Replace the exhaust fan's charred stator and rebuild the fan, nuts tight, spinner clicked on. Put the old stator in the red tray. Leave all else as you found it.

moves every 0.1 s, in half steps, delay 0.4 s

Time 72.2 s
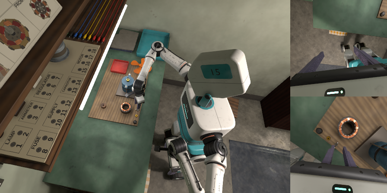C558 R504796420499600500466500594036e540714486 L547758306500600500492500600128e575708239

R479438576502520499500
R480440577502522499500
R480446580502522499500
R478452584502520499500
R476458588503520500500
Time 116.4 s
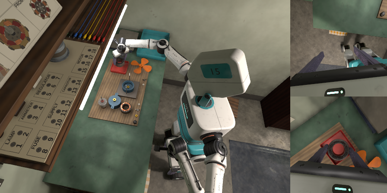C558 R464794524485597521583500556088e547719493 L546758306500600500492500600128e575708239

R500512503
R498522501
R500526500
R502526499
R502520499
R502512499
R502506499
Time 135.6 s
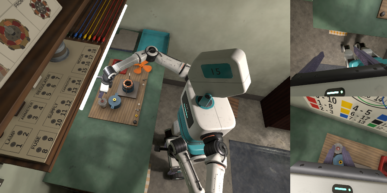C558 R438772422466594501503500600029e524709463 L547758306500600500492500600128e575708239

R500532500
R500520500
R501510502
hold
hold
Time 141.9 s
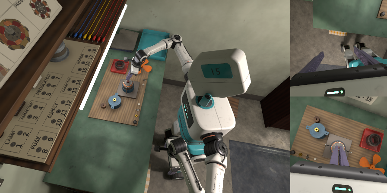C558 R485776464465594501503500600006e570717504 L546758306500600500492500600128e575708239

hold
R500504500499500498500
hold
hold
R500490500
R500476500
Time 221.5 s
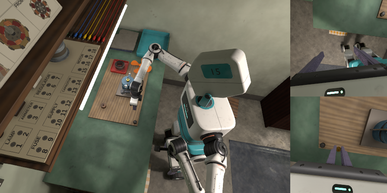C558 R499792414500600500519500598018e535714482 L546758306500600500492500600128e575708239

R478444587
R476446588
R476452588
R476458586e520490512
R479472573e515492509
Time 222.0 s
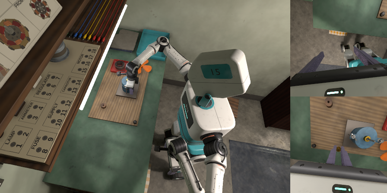C558 R492774438500600499519501598018e547710491 L546758306500600500492500600128e575708239

R484490557e511498507
R489506537
R495516519
R498518507
R498510501
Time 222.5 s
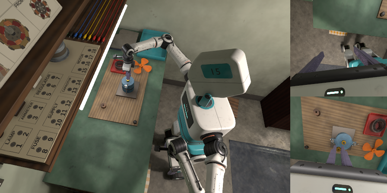C558 R486763460500600499519501598018e552709495 L547758306500600500492500600128e575708239

R500504500
hold
hold
hold
R499504498
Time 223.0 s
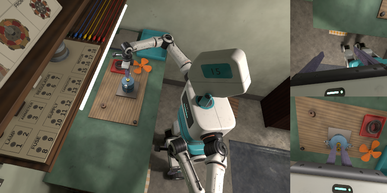C558 R485766464500600500519500598018e552710495 L547758306500600500492500600128e575708239

R499510498
R500514500
R500512500
hold
hold
R500500500
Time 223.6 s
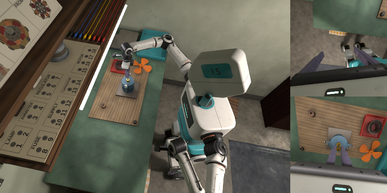C558 R485768463500600500519500598018e552710495 L546758306500600500492500600128e575708239

hold
R500502500
R500512500
R500524500
R500532500
R500532500
R502526499
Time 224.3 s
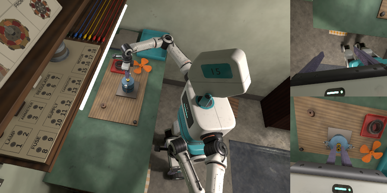C558 R485770464500600500519500598018e552711495 L547758306500600500492500600128e575708239

R502520499
hold
hold
hold
R500502500500502500528
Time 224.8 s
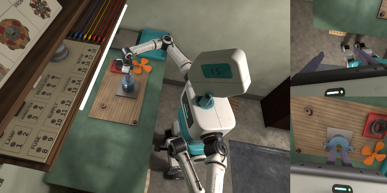C558 R485778464500600500519500598018e553713496 L546758306500600500492500600128e575708239

hold
hold
hold
hold
R500498500
R500490500
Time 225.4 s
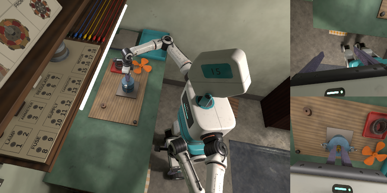C558 R485778463500600500520500598040e553714496 L547758306500600500492500600128e575708239

R500474500
R500452500500502500500
R503432503500508500500
R507422512500512500500
R510424522500514500500e511476501
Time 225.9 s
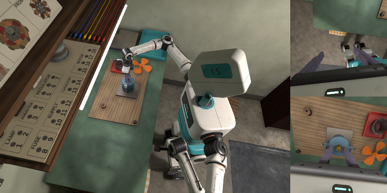C558 R485776464500600500520500598046e553713496 L546758306500600500492500600128e575708239

R515440534500514500500e517478505
R519460543499514498500e522494511
R525484557499516498500e529508517
R531506570502518499500
R534526578502520499500
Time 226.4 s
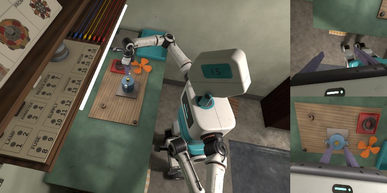C558 R487757468499600500530500595046e555708496 L547758306500600500492500600128e575708239

R537542581500524500500
R537554581500526500500
R534560578500526500500
R533564573502526499500
R531568570503526500500
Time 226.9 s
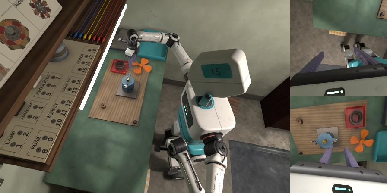C558 R496760487500600499547501588046e566713503 L547758306500600500492500600128e575708239

R531572570501526502500
R531572567500526500500
R530574566500524500500
R527576563500522500500
R526572558501518502500
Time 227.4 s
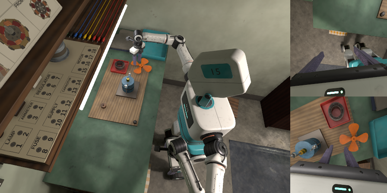C558 R504778508500600500568500573046e579721507 L546758306500600500492500600128e575708239

R523564551501514502500
R517552540501512502500
R510540525502508499500
R506524513502504499500
hold
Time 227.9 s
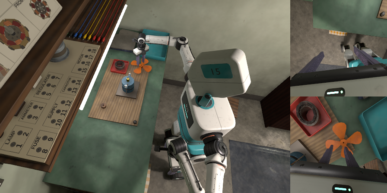C558 R512798525500600499581501559046e585724508 L547758306500600500492500600128e575708239

hold
hold
R498510501
R498522501
R498526501
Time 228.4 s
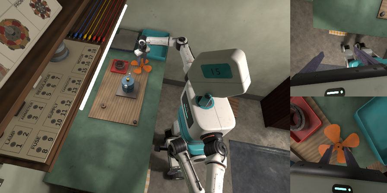C558 R513804528500600500583500556046e584724508 L547758306500600500492500600128e575708239

R500522500
hold
hold
R499500498
hold
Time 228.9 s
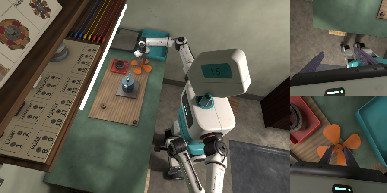C558 R513809529500600500583500556046e583724507 L546758306500600500492500600128e575708239

R500500500498500501460
R500500500498500501460
R501500502500500500460
hold
R500500500
R500502500500500500490
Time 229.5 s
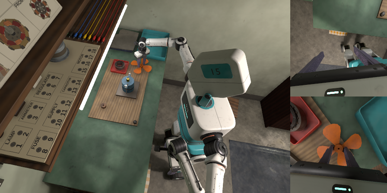C558 R513809528500600499583501556046e583724507 L547758306500600500492500600128e575708239

R500498500500500500490
R500488500500500500490
R500474500
R499454496500498500500
R497434493500496500500
R492418483500494500500
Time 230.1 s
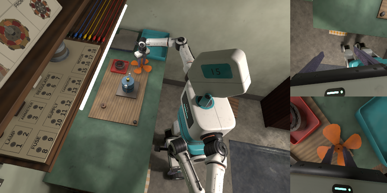C558 R513809529500600500583500556037e583724507 L546758306500600500492500600128e575708239

R486410470500492500500
R482410455502492499500
R475416443500490497500
R470424434499488498500
R467432427497490500500
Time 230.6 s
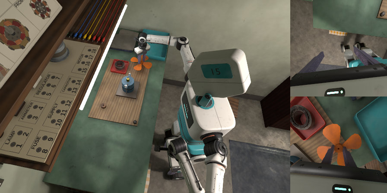C558 R512792526499600500581501559037e585723508 L547758306500600500492500600128e575708239

R465438421500490500500e461478490
R464446416500488500500e457472488
R461454413500488500500e453472486
R460460412499490498500e449470482
R460468409497490500500
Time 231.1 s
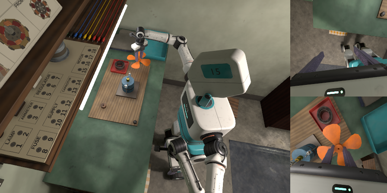C558 R504770508499600500575500566037e577719506 L546758306500600500492500600128e575708239

R459474407498490501500
R459486407500490500500
R463496412500492500500
R468506428498494501500
R477516449
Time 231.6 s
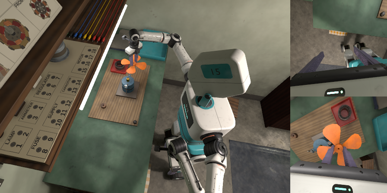C558 R494759484500600500568500574037e563711501 L546758306500600500492500600128e575708239

R487522472498496501500
R496524488
R497516497
hold
hold
